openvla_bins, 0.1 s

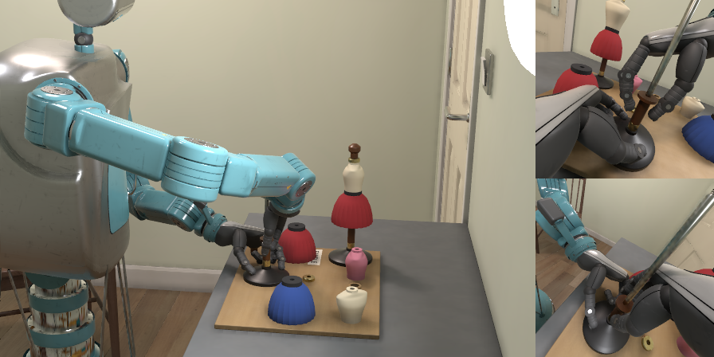R -1 139 1762, -27 90 33, 21 -28 94, 20, tips 14 29 124, 23 65 125, 6 65 126. L -4 184 1782, 36 70 -61, -91 13 -40, 33, tips 18 -14 124, 16 -80 125, 6 -44 73. Base. Camera 1504, 1 -96 -29

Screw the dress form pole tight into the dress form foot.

128 128 128 128 90 117 54 128 128 128 128 128 128 128 128 128 128 128 128 128 128 128 90 128 128 128 128 128 128 128 128 128 128 128 128
